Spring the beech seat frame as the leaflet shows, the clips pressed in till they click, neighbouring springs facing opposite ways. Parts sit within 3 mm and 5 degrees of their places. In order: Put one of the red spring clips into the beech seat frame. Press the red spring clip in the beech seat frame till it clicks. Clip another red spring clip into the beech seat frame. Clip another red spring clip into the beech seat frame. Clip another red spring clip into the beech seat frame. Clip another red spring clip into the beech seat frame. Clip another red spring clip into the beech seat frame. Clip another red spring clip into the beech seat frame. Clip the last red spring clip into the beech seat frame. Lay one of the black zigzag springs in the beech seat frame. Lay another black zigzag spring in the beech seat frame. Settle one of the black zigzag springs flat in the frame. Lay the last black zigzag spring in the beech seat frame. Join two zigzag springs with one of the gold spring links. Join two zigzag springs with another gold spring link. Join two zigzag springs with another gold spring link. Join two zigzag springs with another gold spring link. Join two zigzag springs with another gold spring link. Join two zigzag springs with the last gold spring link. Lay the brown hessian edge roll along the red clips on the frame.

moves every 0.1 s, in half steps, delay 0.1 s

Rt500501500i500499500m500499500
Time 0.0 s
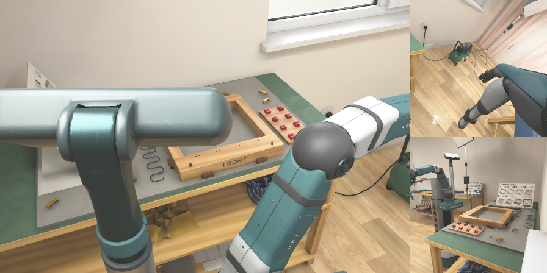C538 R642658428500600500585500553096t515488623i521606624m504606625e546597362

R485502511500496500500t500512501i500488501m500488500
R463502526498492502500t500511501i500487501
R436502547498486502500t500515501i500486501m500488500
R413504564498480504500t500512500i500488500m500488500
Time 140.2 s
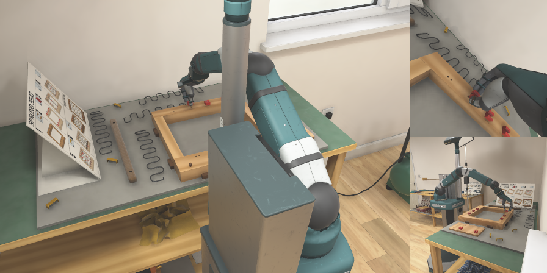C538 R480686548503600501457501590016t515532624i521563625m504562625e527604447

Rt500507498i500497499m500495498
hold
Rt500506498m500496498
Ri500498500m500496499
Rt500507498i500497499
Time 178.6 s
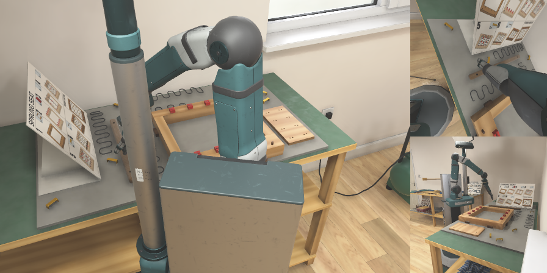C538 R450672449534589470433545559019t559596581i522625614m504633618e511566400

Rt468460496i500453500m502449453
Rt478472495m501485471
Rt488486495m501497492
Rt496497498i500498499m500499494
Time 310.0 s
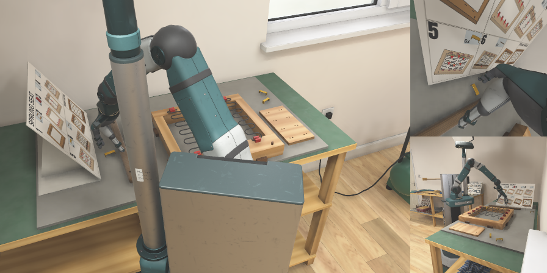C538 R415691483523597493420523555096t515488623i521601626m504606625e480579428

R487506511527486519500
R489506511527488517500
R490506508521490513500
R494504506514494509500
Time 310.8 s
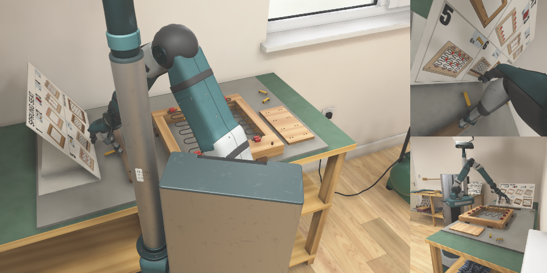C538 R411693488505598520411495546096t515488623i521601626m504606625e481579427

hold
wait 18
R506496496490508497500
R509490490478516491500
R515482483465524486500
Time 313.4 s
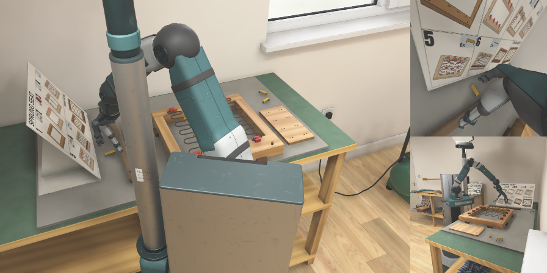C538 R416688481520597483427526564096t515488623i521601626m504606625e482578426

R521482479465536474500
R515488483473528477500
R509492490481520483500
R506496494
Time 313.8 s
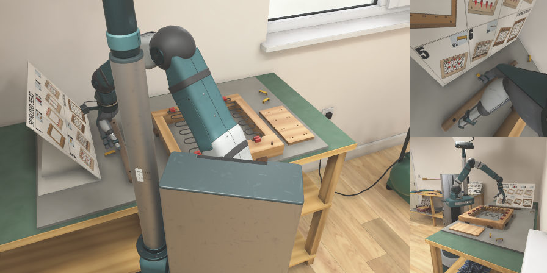C538 R420685476528586457449551569096t515488623i521601626m504606625e480580429

hold
hold
hold
hold
hold
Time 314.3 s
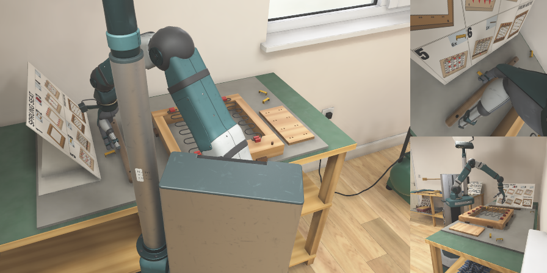C538 R420684476529584454452554569096t515488623i521601626m504606625e479581430

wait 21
R500520500
R500540500
R498546502
R496536504
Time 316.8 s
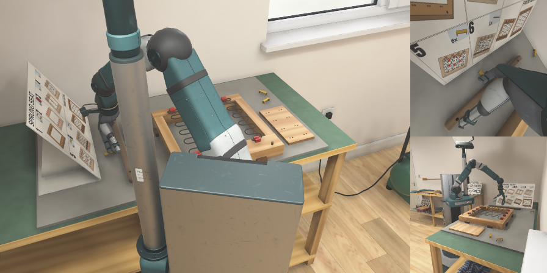C538 R420689476529584454452554569096t515488623i521601626m504606625e478582431

R494518508
R493506512
R489500519
R489500519500496500500
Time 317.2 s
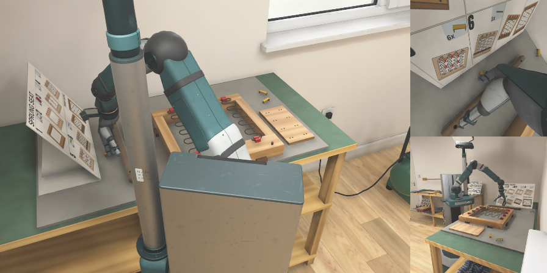C538 R419693478529584454452554569096t515488623i521601626m504606625e475585433

R491500514500492500500
R497500510500490500500
R498500506500488500500
R500500506500488500500
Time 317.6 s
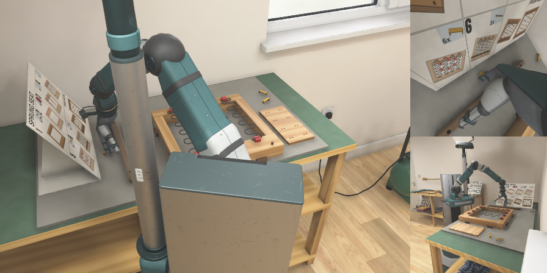C538 R418693481532584456449554567096t515488623i521601626m504606625e474587435

R500500506500488500500
R500500506500488500500
R500500506500488500500
R500500506500488500500
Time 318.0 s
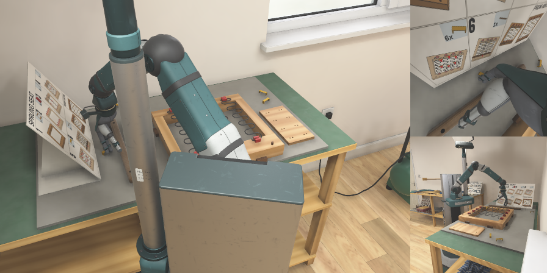C538 R418693482536584459443554562096t515488623i521601626m504606625e473588436

R500500506500490500500
R500500504500490500500
hold
R498496502
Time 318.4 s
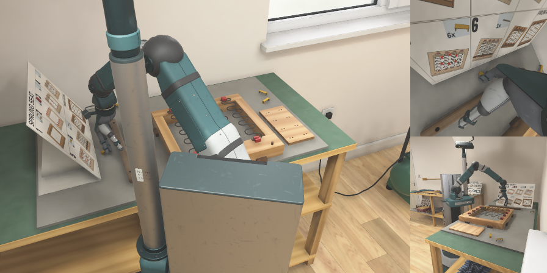C538 R418693483539584462439554558096t515488623i521601626m504606625e473588436

R496484506502500502500
R493474510506498506500
R489478513513492511500
R485490515519486517500
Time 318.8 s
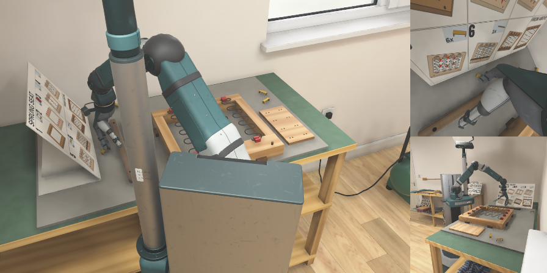C538 R416690485537586465437551559096t515488623i521601626m504606625e473587436

R485500515523484521500
R487504513525484523500
R487506511527484523500
R485508513527484521500
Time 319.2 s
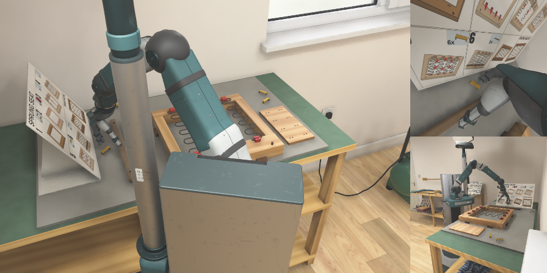C538 R413690488527595484425531558096t515488623i521601626m504606625e476584433

R485508513527486521500
R487508513527486521500
R489506511527486519500
R488506509527486517500
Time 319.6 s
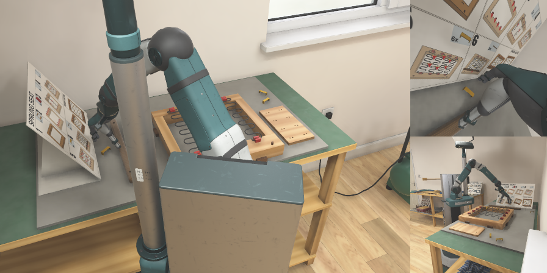C538 R409692492514599505416509553096t515488623i521601626m504606625e478582430

R490504506521490513500
R494504506514494509500
R496502504508496506500
hold
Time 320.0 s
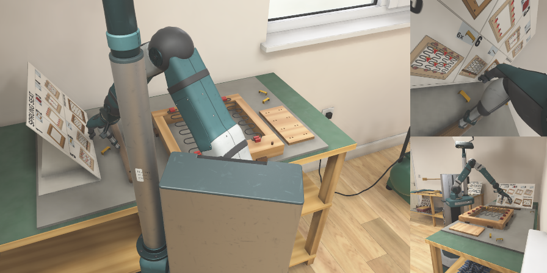C538 R407693494506598519412495548096t515488623i521601626m504606625e479581430

hold
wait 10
Ri500504499m500493500
Ri498504498m500470495
Ri496504498m501446475
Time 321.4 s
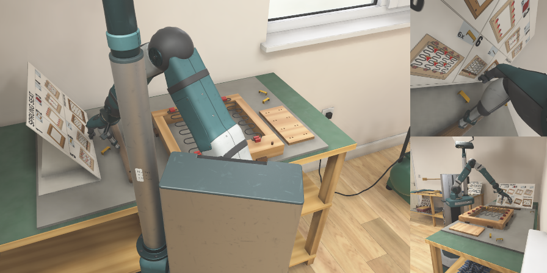C538 R407693494505598520412495548096t515488623i521603625m504603625e479581430

Ri495502499m502447459
Rm502467456
hold
hold
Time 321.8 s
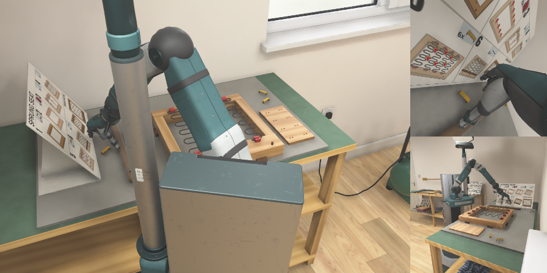C538 R407693494505598520412495548073t515488623i516606624m506545582e479581430

Rm500499495
Rt500510502i500494502
R500504500t500516501i500488502
R498508502498502500500t500515499
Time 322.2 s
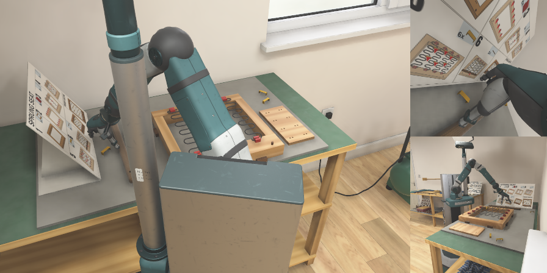C538 R407693494505598520412495548066t515492624i516603625m506543574e479581430

R498508502498504502500t500511495i500488498
R498508504t500510488i500490492
R500508502498502502500t500511484i499489486
R500508502498502500500t500510487i500489484
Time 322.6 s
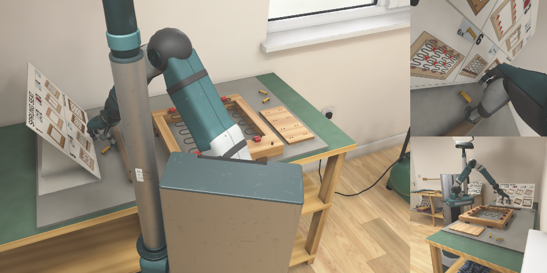C538 R407694495504598519413494549040t516510617i516586621m506543574e478582431

Rt501513492i501490489
R500502500t501510497i502490495
R500500500t501511499i501490499
Rt500501499i500499499
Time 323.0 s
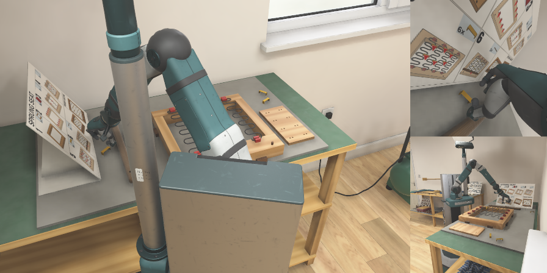C538 R407695495505598518414495550020t517523607i517573608m506543574e477583431

Rt500502499i501496498m500500498
Rt501502500i501496500m500501500
Rt500498499i501494499
Rt500505498i501489497m500500498
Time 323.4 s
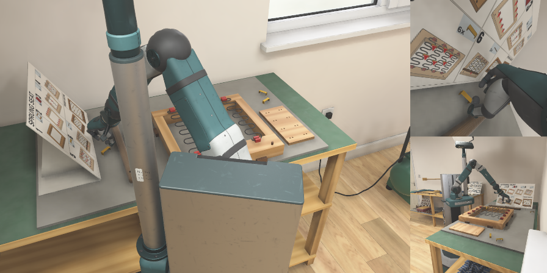C538 R407695495505598518414495550014t517527606i518567607m506544573e477583431

Rt500501500i499500500m500500501
Rt500506499i500496499m500500499
Rt500500501i499504502m500500502
Rt500501500i500498500m501500500
Rt500498501i499502501m500500501
